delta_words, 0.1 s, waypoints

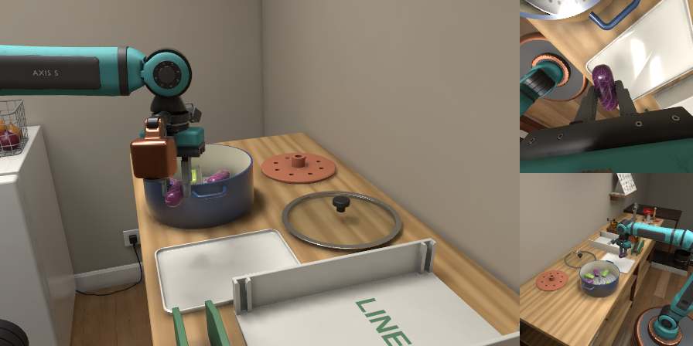R -170 369 788, -1 100 -9, 99 0 -13, 30. Camera 1381, -1 39 92, 100 2 0

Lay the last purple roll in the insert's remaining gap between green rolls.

R left 7 up 3 away 48 cw 7 close 2
